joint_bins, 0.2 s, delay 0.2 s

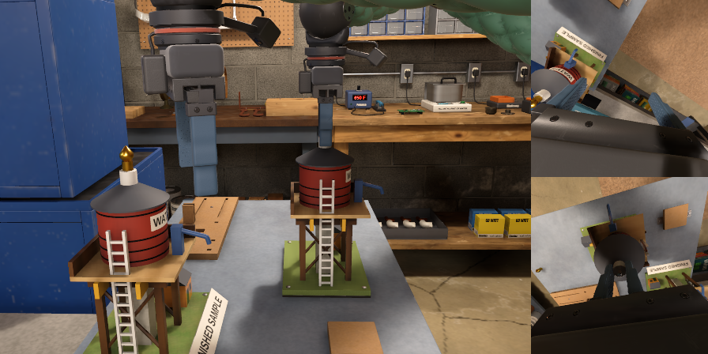R joints -14 119 20 121 116 -79 56, 596 -444 263, 0 0 -100, 33 95 0, 21. L joints 106 7 -90 69 104 -97 63, 858 -160 298, 0 0 -100, 0 100 0, 110. Torso joints 546. Base. Camera 922 327 416, -26 -93 -26, -96 28 -2

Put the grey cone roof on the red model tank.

128 128 128 128 128 128 128 87 128 128 128 128 128 128 128 255 128 128 128 128
